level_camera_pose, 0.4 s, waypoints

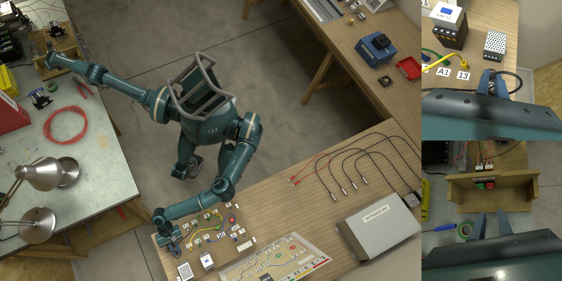R -809 1341 1024, -33 83 46, 81 0 59, 26. L -143 1462 76, 30 71 -64, -90 -1 -43, 12. Base. Camera 1532, 1 92 40, 100 -1 0
R298835506467583546581500559026 L464865269530571436410499457012 B500500500

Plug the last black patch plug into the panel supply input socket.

L464868269531571437410500456000
